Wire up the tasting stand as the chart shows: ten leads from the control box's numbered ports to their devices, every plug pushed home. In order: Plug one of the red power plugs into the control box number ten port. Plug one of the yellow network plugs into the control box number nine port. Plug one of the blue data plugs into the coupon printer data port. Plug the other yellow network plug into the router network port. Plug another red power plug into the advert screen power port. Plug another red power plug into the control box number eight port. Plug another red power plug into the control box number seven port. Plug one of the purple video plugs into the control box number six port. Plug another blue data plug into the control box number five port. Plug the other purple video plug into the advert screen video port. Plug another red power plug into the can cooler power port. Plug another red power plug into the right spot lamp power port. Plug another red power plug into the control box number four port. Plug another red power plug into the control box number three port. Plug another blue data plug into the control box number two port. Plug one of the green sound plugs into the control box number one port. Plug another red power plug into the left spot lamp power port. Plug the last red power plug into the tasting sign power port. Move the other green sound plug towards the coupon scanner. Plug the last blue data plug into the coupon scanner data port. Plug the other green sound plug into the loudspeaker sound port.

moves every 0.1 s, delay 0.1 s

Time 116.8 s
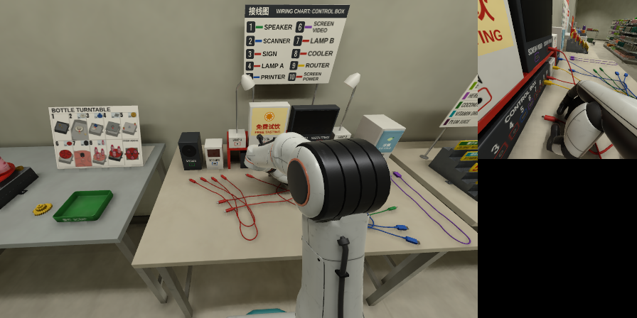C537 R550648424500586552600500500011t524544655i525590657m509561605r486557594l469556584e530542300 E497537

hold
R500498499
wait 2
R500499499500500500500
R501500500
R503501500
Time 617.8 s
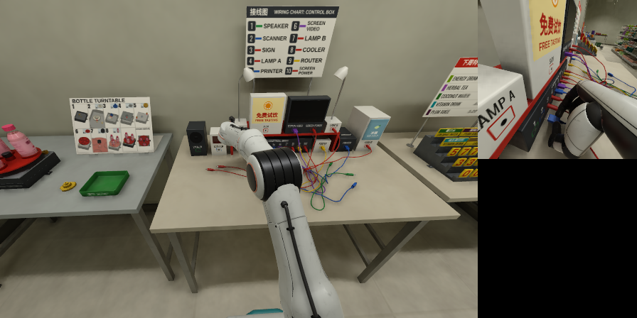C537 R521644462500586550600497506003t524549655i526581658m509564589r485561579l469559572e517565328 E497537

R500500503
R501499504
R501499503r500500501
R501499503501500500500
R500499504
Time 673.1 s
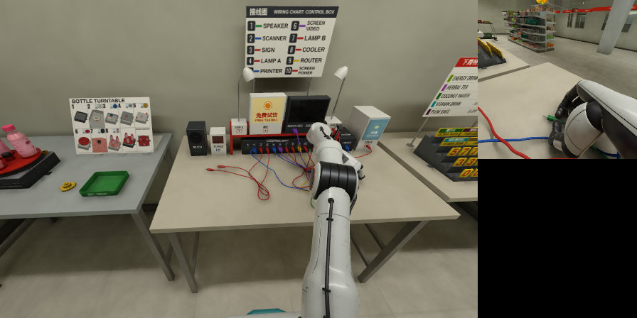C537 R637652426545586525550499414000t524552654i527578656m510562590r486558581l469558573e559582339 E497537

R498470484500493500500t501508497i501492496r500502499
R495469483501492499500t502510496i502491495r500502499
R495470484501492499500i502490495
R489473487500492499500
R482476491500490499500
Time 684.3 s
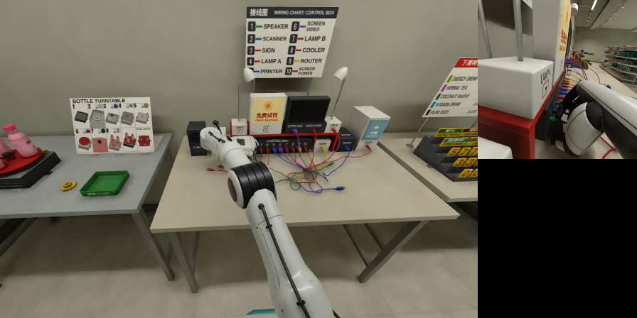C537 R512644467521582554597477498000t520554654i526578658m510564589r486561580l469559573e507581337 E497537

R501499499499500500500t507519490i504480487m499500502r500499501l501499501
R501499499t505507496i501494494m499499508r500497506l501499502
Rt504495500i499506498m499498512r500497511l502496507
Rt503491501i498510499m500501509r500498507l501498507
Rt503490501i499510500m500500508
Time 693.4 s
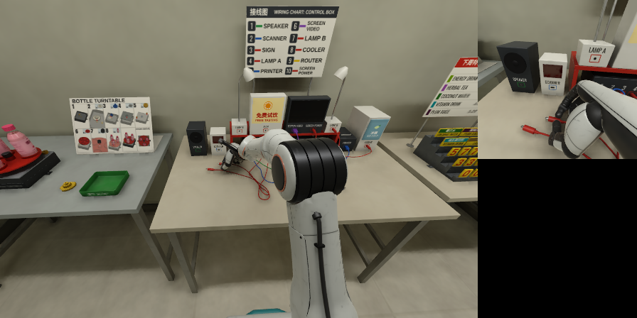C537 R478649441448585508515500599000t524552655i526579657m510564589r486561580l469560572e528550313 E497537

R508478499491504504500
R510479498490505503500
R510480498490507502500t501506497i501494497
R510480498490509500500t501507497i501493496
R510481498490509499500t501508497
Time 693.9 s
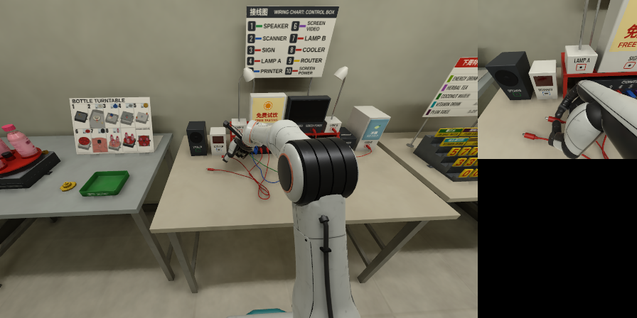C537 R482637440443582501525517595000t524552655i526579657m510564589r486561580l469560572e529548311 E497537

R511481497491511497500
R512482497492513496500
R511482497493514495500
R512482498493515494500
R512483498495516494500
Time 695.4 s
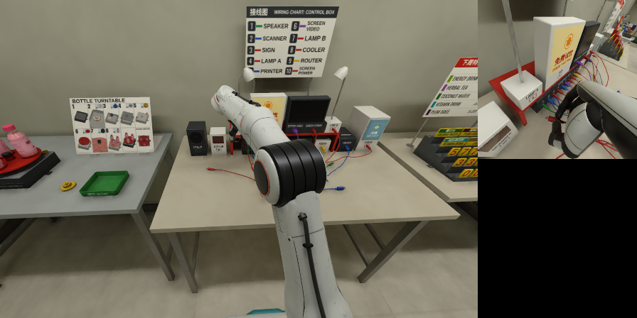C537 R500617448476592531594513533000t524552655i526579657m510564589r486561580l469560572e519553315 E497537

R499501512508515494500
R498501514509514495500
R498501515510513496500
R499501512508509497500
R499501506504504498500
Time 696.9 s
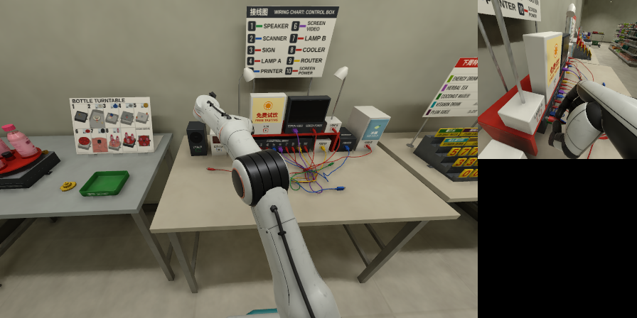C537 R501616458500585553600499502000t524552654i526579657m510563592r486560582l469559574e510565325 E497537

hold
hold
hold
R501499501499500500500t501506498i501494497
R501500504498499500500t501507498m500501499r499501499l500500499
R502500506498498500500t501507497r499501498
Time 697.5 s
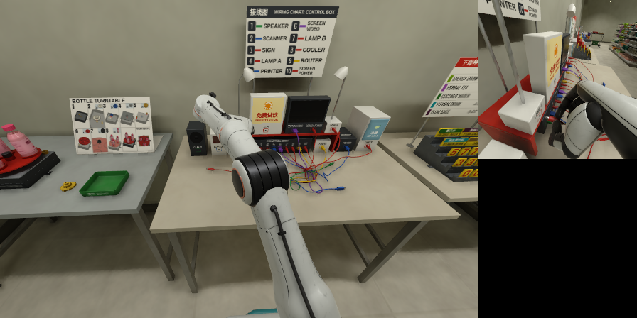C537 R501616459500585553600499502000t524552654i526579657m510563592r486560582l469559574e510565326 E497537

R502500506499498500500i501493496m500501498
R501499505
R500499504l501501499
R500499503500500501500
R501499503
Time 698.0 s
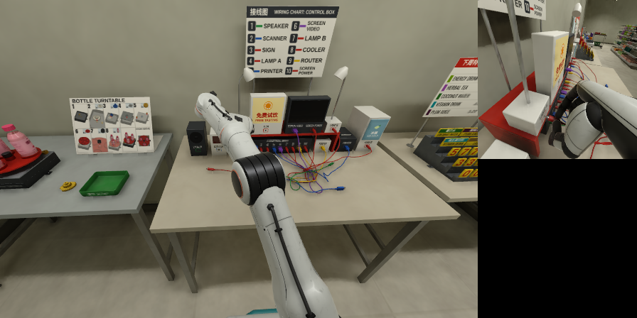C537 R501617462499586551600499504000t524552655i526579657m510564589r485561580l469559573e509569329 E497537

R501498504
R501498504
Rt502508497i502492496
Rt502509496i502491495
Rt503511495i502489494
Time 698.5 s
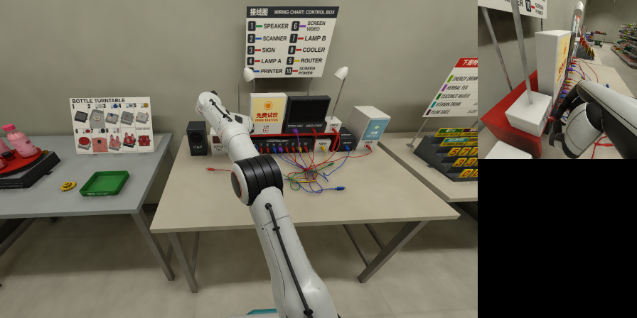C537 R501617463498587550600500504000t523552655i526579657m510564589r485561580l469560572e509572331 E497537

Rt503512494i502488493
Rt503513494i502487493
Rt504517492i503484490
R500496502501501500500t505523488i505478486
R500495504501503500500t505523487i505477485
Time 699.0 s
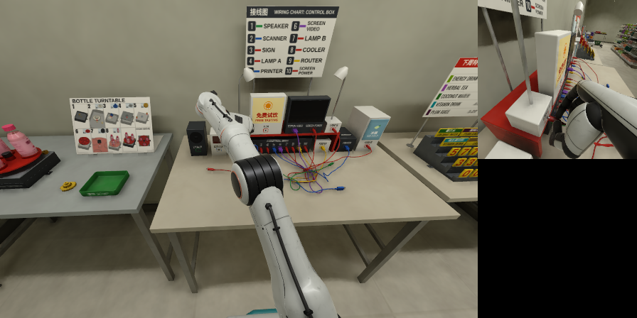C537 R501617464498586550600500504000t523552655i526579657m510564589r485561580l469560572e509572331 E497537

R500494507501504500500t506524487
R500493508501503499500
R500494509
R501496509501500500500
hold
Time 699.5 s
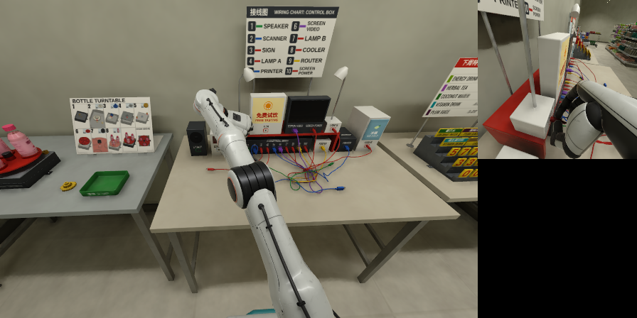C537 R500615466501586551600500499000t521553654i526579658m510564589r485561580l469560572e506581336 E497537

hold
hold
hold
R501498501t504512494i503487493
R501499498500500500500t501500500i500499500l500500501
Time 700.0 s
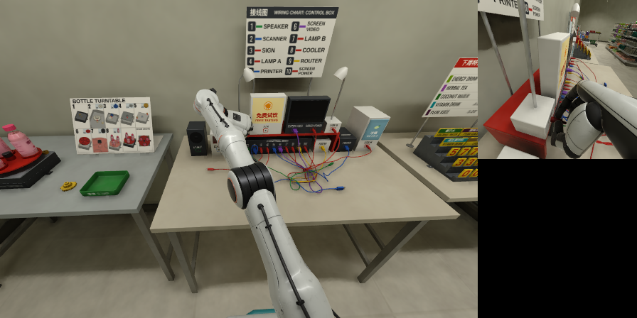C537 R500615467501586551600500499000t520554654i526579658m510564589r485561580l469560572e506582337 E497537

Rt500499500i500501500l500500501
R501499499t499498500i499502500l501500500
Rt500497500i500503500l501500499
Rt500497500i499503500
Rt502492500i499509499m500499506r500499502l501497503
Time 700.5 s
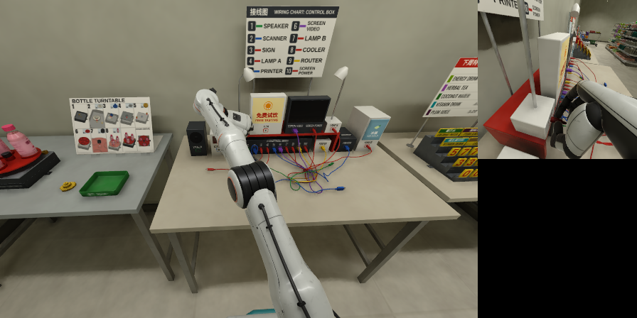C537 R500615466501586551600500499000t520551654i526581658m510564589r485561580l469560572e506580335 E497537

Rt503494500i499507499m499499508r501495505l500498504
Rt503496500m499500508r500497509l501497508
Rm499500508r500499505l501499504
Rt501500500i500499499m500500503r500500503l502497505
Rm500500503r500500503l501499504
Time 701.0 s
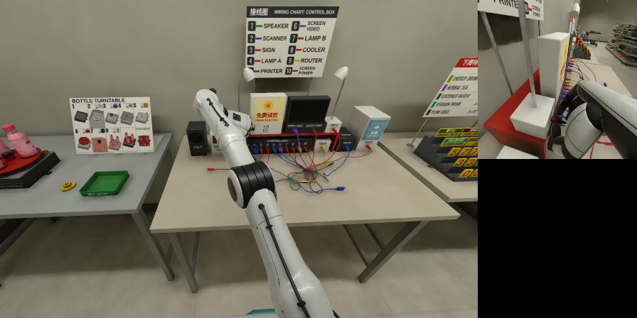C537 R500615466501586551600500499011t523544654i525590657m509563601r486557588l469556579e506580335 E497537

R501495496i500499500m500500503r500499504
R502489491t501500500r500500503
R502484485500499501500m500500503r500500503l500501502
R503486480500497501500m500500502
R503488477501496500500
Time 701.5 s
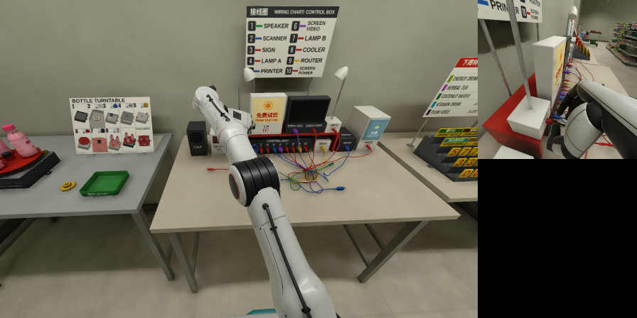C537 R500611462500586551600500500010t524544654i525589657m509562604r486557593l470555584e508574332 E497537

R503489477501496500500m500500501
R497491478500495500500
R486497481498494500500
R478500484496489501500
R478501485493483502500
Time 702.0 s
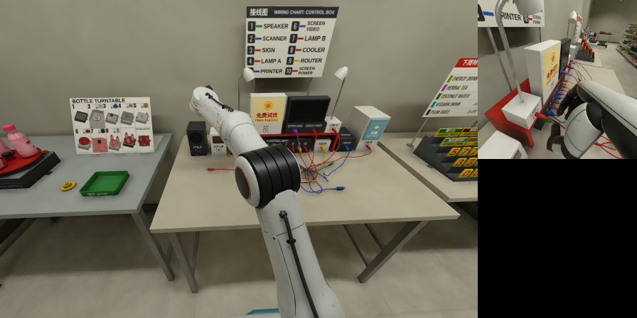C537 R498608452495585552600500509010t524544654i525589657m509562605r486557594l470556585e512557318 E497537

R481500486493479503500
R481502488494477504500
R481504488494476504500
R480506488495476504500
R479508488497476504500
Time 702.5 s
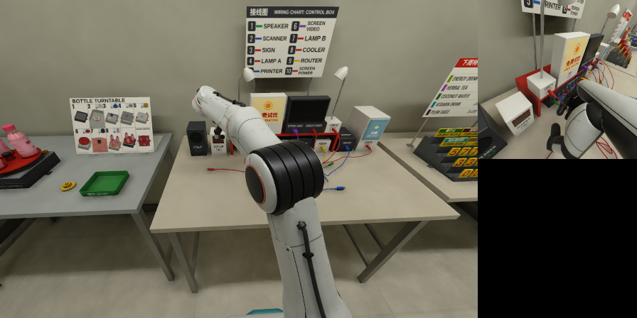C537 R483611443473591533587508549010t524544654i525589657m509562605r486557594l470556585e516549309 E497537

R478512489499476505500
R478517490500476505500
R479522491502476505500
R480526492504476505500
R482532492505478505500
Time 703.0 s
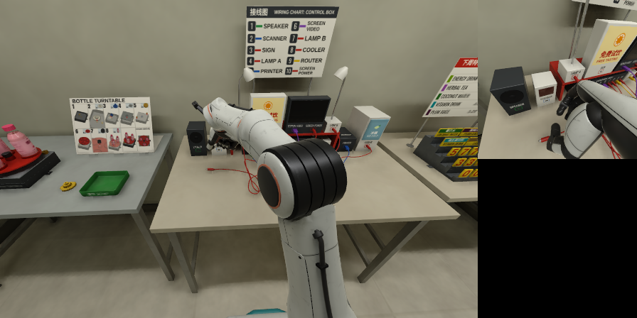C537 R469621437456589515555513582010t524544654i525589657m509562605r486557594l470556585e520545304 E497537

R487538493507480504500
R492542494510483503500
R499541496510488501500
R504540498507493500500
R505529499505497499500
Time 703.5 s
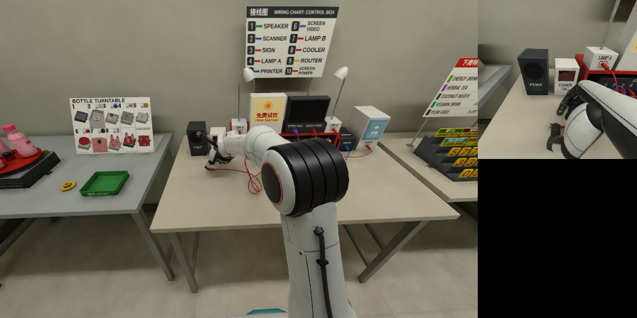C537 R463643434450586511525503597010t524544654i525589657m509562605r486557594l470556585e522546305 E497537

R504513500
hold
hold
hold
R501499500500499500500
R500501501500498500500
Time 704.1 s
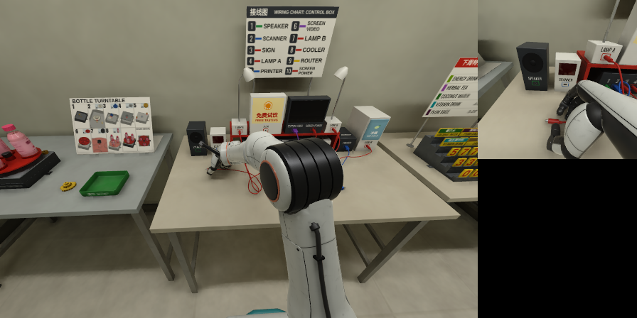C537 R464649434450586513524500597010t524544654i525589657m509562605r486557594l470556585e522547307 E497537

R500502503500497500500
R500502503500497501500
R501501503500497501500
R501501503500498500500
R500502502501498500500
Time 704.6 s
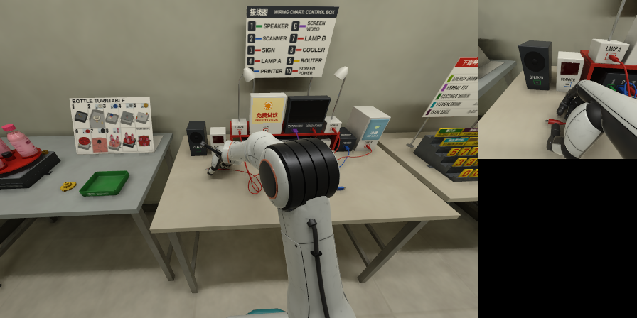C537 R464650435449586510519500598010t524544654i525589657m509562605r486557594l470556585e522549310 E497537

R500503500
R501504500500500500500
R501503500
R501504499
R501504499
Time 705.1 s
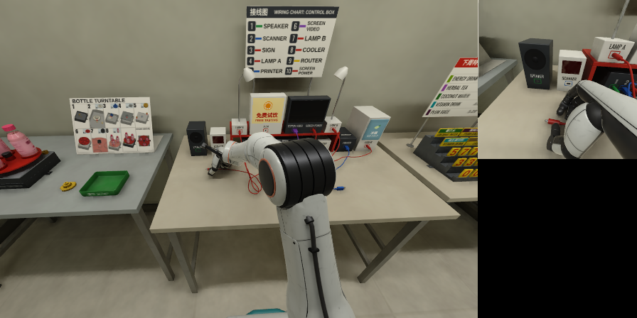C537 R463652436450586509517500599010t524544654i525589657m509562605r486557594l470556585e522550312 E497537

R501504499
R501503499
R501502499
hold
R501499499i500501500
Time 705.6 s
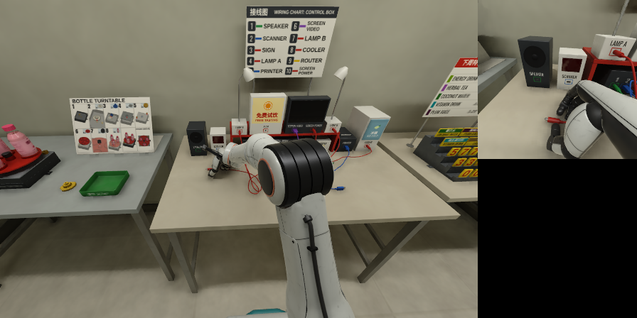C537 R464654436450586509517500599010t525544654i525589656m509562605r486557594l470556585e521550312 E497537

hold
Ri499501500
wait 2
R500499499
Rt499504500i500496500
Rt500505500
R500500499i501495500
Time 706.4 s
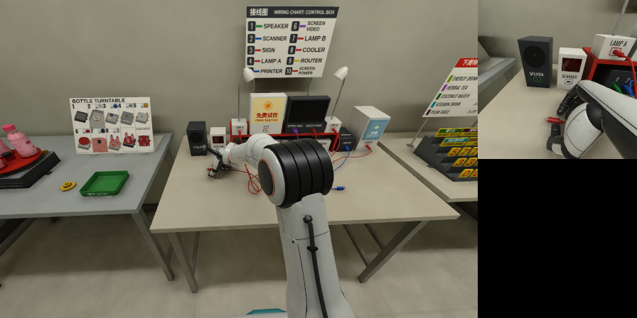C537 R463654436450586509517500599009t524545654i525589656m509562605r486557594l470556585e521550312 E497537

Rt500503500i501495500
Ri501495500
Ri500495500
Rt499503500i500495500
Ri500495500
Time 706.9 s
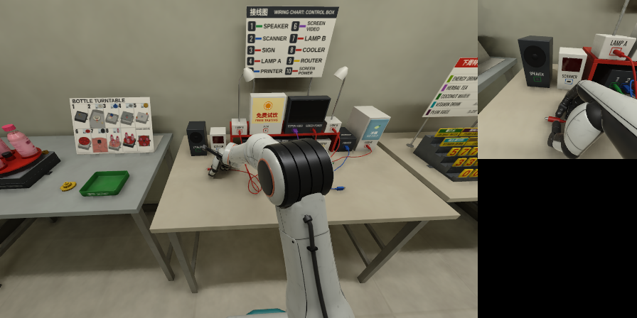C537 R463654436450586509517500599000t525550654i526581657m509562605r486557594l470556585e521550312 E497537

Rt500501500i500498499
Rt500503499i501496498m500500498r500501498l501500498
Rt500506497i501494496m500500495r500500496l501500496
Ri501493496r500500496
Rt500507497m500500495r500500496l501501496
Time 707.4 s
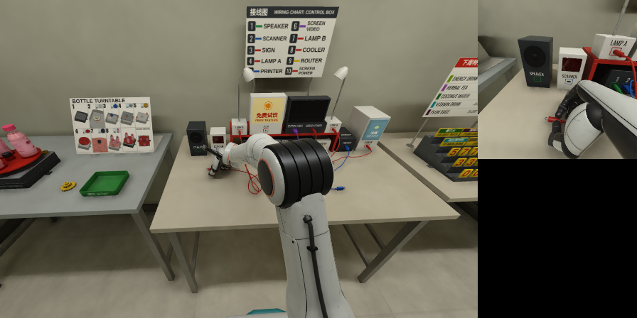C537 R463654436450586509517500599000t525551654i526579656m509562602r486557591l470556582e521550312 E497537

Ri501493497m500500496r500500496l501501496
Rm500500496r500501496
R502496499m500500496r500501496l500501497
R504486498501501501500m500500496r500501496l500501497
R507475496501502502500t501505498i501496498m500500496r500501496l500501497
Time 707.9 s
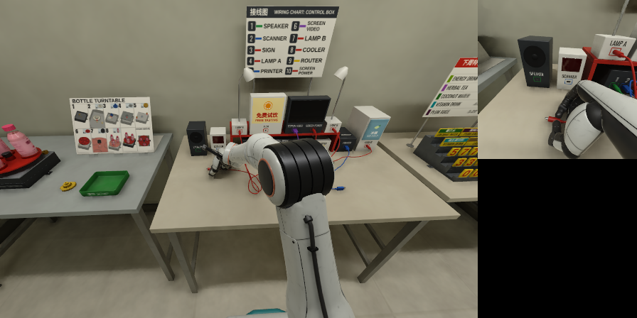C537 R464654436450586509517500599000t525551654i526578656m509562596r486558585l470557577e522550312 E497537

R511467493499503503500t501504498m500500496r499501496l500501497
R516464491497504503500t500503499i500497499m500501497r499502498
R520462489495505503500t500504498
R524462487494507503500t501505498i501496498m500501499r500502499
R527463485493509502500t501506497i501495497r500502499
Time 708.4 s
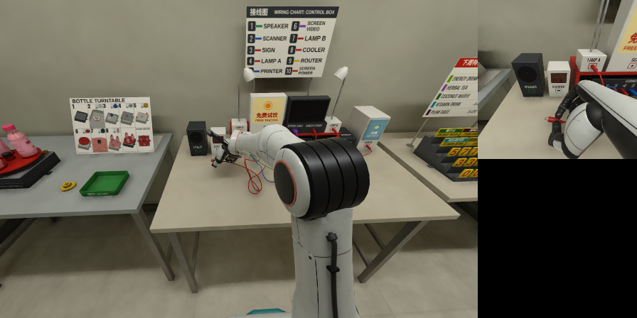C537 R470637432446584510524504597000t524551654i526579657m509563590r486559581l469559573e526544302 E497537

R530465483493510501500t501507497i501494497
R532468482493511500500i501493497l500501499
R535472483493513499500m500500499
R538475487493515498500t500508497
R539480492494516498500
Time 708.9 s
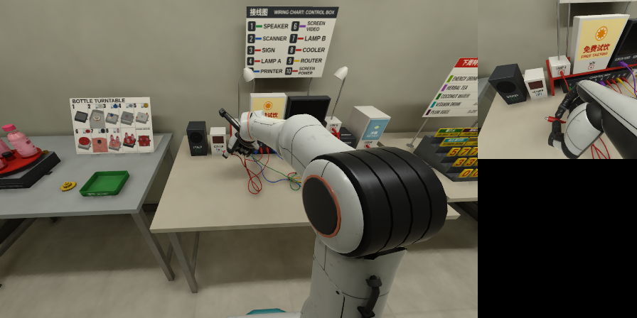C537 R489619423447583513547516587000t525551654i526578657m509564589r486561580l469560572e531538287 E497537

R541484496494517497500
R541488499495517496500
R538493503495517496500
R537496506496518496500
R536498510496518495500
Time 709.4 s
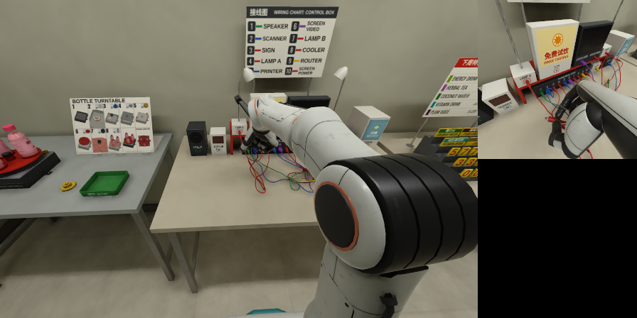C537 R510612423456587522573520566000t524552655i526578657m509564589r486561580l469560572e533536283 E497537

R533500514497518495500
R530503519499518495500
R526505523500518494500
R521506527501518493500
R517508530502518493500
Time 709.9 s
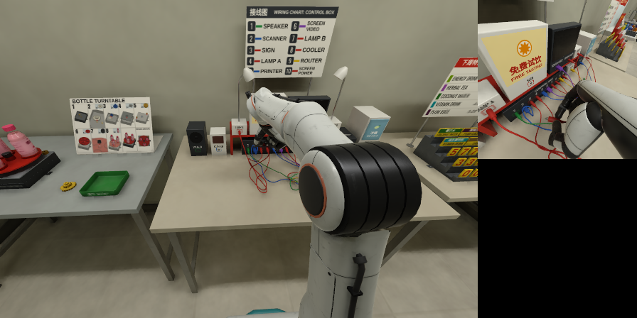C537 R528613433472590532592515537000t524552655i526578657m509564589r486561580l469560572e532540293 E497537

R513508532504518493500
R511507533506517494500
R507505533507516494500
R505504531508514494500
R503503529508511495500
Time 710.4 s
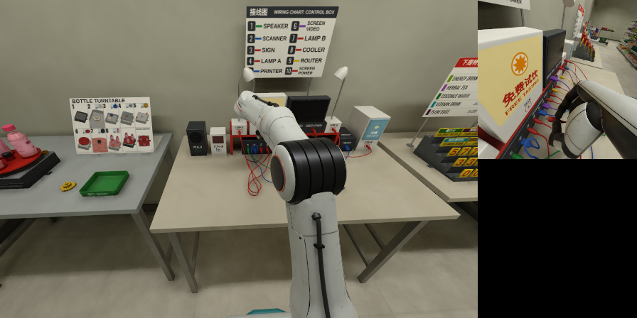C537 R535616452494589546600503507000t524552655i526578657m509564589r486561580l469560572e527550313 E497537

R501502523507507497500
R500500512
hold
R501498499501500500500t501507497i501494497r499500499
Rt501505498i500496498
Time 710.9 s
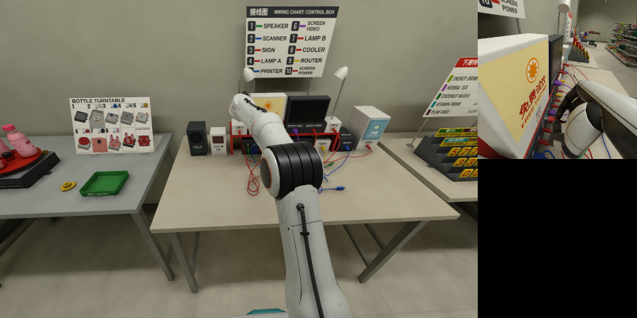C537 R535616460501585552600499499000t524552655i526578657m509564589r486561580l469560572e524558322 E497537

R501499501501501500500i501496498
R500499506502502500500t501506497i501495498
R500499509
R500500507t501507497i501493497
R501499504t501509496i501492496
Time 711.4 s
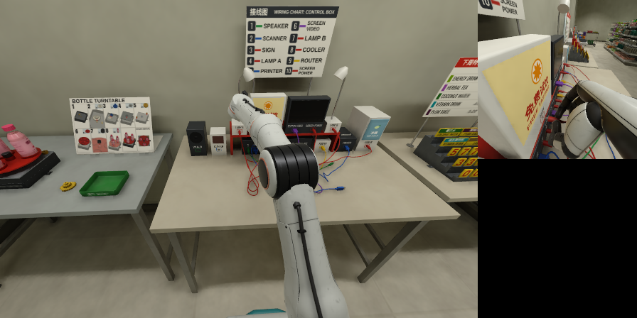C537 R535617463502584554600499497000t525551655i526579657m509564589r485561579l469560572e523560325 E497537

R501499503t501507497i501494497
R501499503
R500498504501500500500
R500498504t501508497i501493497
Rt502509496i501492496
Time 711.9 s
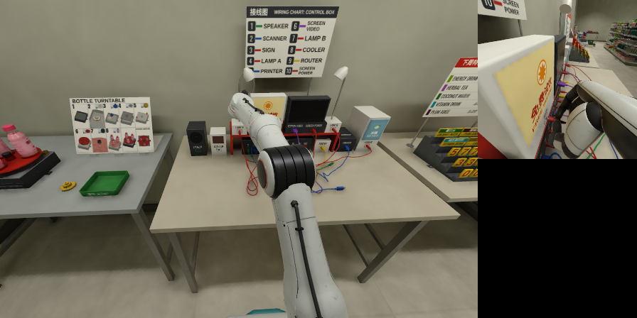C537 R535616465503584554600499496000t524552654i526578657m509564589r485561579l469560572e523562327 E497537

R501499501t503511495i502490495
Rt503512494i502489494
Rt504513494i503488493
R501499501t505518491i504483490m500500501l501499501
R501498504t505523487i504478486
R501497506500499500500i505478486
